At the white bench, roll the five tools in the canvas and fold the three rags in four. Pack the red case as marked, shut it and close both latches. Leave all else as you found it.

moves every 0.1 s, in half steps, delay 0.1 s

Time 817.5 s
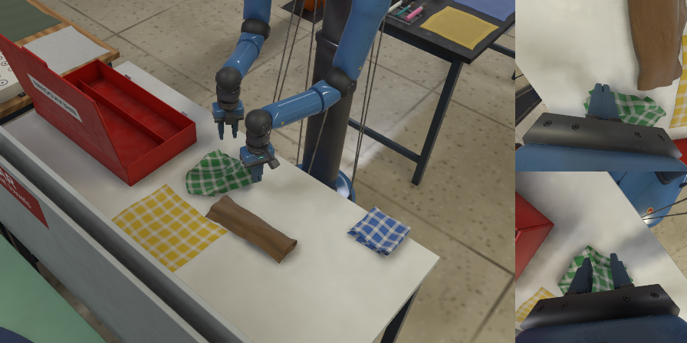C546 R484808583498600499598502520033e505754661 L508811538501600500408501462002e571752586

R517506495500530497500
R518506494500532497500
R516506492501532498500
R513508490501530498500
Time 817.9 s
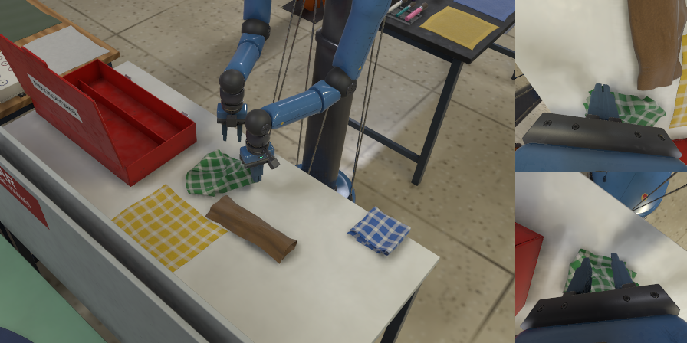C546 R487810582500600500600500496036e505754660 L508811538501600500408501462002e571752586

R512510489500530500500
R512510489500532500500
R512510489498532499500
R512510489498530499500
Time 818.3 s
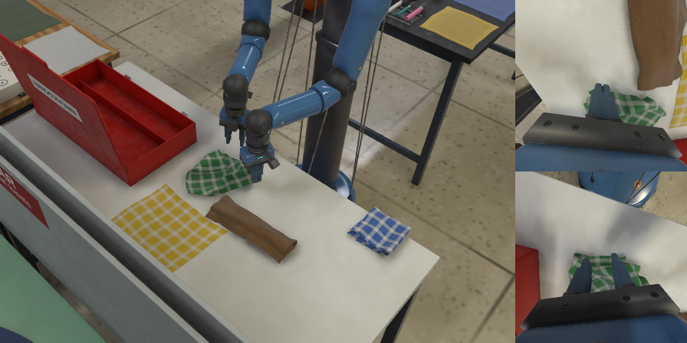C546 R490812579500600500596500472036e505754658 L508811538501600501408501462002e571752586

R512510492500530500500
R511510493500528500500
R508508493500522500500
R507504495500516500500
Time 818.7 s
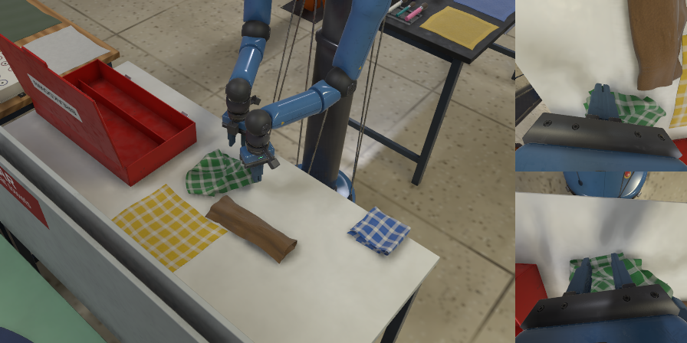C546 R492814577500600500587500451036e505754656 L508811538501600500408501462002e571752586

R502502497
R501500498500502500500
hold
hold
R502506497500498500500
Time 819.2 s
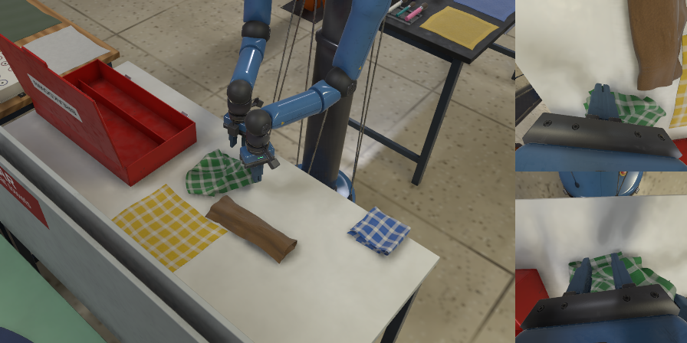C546 R493815576500600500584500446036e505753655 L508811538501600501408501462002e571752586

R505512494500494500497
R508518493500492500500
R509522492500492500500
R510522490500492500500
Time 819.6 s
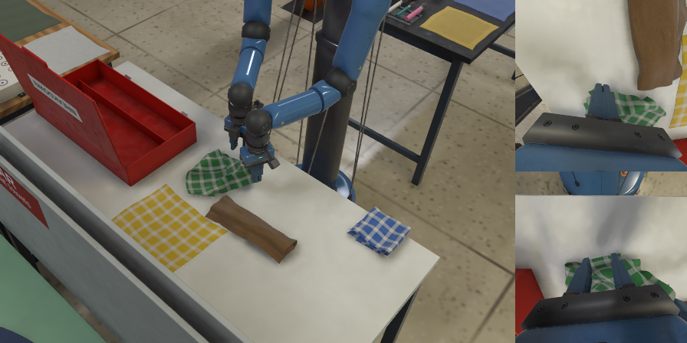C546 R494817575500600500586500450036e505753654 L508811538501600500408501462002e571752586

R510522490498492499500
R506524492
R502524494500498500500
R501520496
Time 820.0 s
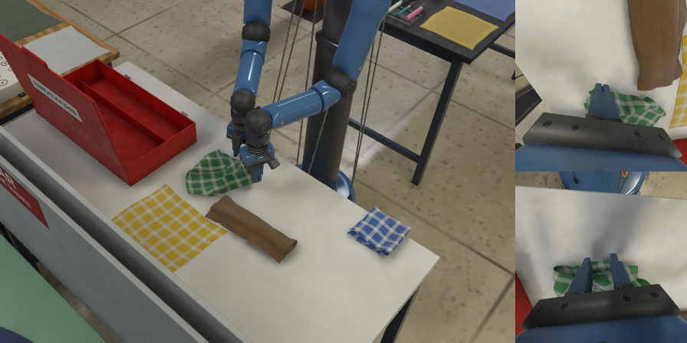C546 R496823573500600500589500454033e505753652 L508811538501600500408501462002e571752586

R500514497
R498506499
R500502500
hold
